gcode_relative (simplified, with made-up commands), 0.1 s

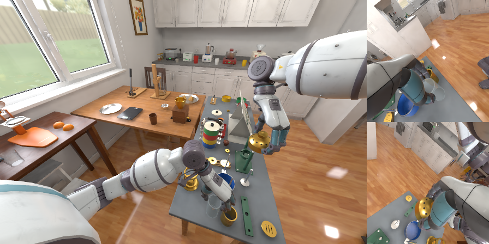R 638 -44 363, 0 1 -100, -86 -52 -1, 72, tips 24 10 153, 30 102 155, 5 103 155. L 455 45 113, -1 -1 -100, -7 100 -1, 50, tips 21 -22 153, 30 -92 154, 6 -92 154. Base. Camera 190 44 700, 70 41 -59, 51 -86 0

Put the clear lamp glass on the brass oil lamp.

T1 G91 G1 X0.0 Y0.0 Z0.0 A0.0 B0.0 C0.0 S56.9
T2 G91 G1 X0.0 Y0.0 Z0.0 A0.0 B0.0 C0.0 S32.9
T2 M100 (thumb) 0.1 -3.0 -0.7
T2 M100 (index) -0.5 2.1 -0.6
T2 M100 (middle) 0.0 0.9 -0.6
